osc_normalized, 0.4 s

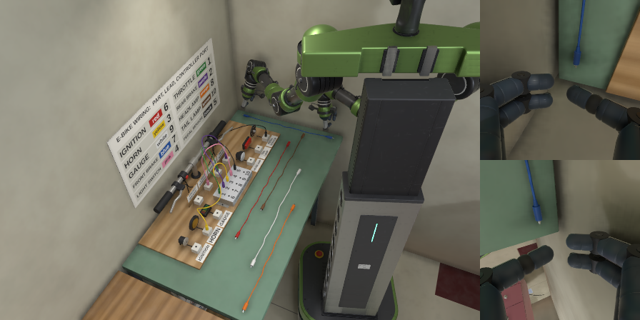R 499 112 92, 28 -33 -90, 88 -29 38, 13, tips 0 -15 129, 12 15 130, -12 15 131. L 646 534 100, 40 12 -91, -86 40 -32, 13, tips 0 15 130, 12 -14 131, -12 -14 131. Base. Camera -1013 308 1390, 69 12 -72, 11 -99 -7

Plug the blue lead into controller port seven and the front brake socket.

[-0.004, 0.002, -0.020, -0.025, 0.023, -0.004, 0.80, 0.000, 0.000, 0.000, 0.000, 0.000, 0.000, 0.000, 0.000, 0.000, 0.009, 0.024, -0.037, 0.006, 0.018, -0.002, 0.79, 0.000, 0.000, 0.000, 0.000, 0.000, 0.000, 0.000, 0.000, 0.000, 0.000, 0.000, 0.000]
